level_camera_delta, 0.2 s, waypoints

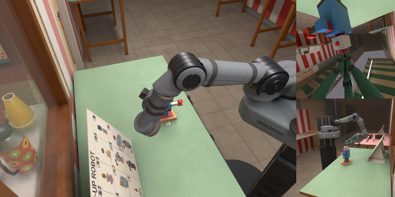R 57 648 754, 26 18 95, -86 48 14, 8. Base. Camera 881, -2 71 71, 100 3 0

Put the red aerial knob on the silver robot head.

R500500500500500500516
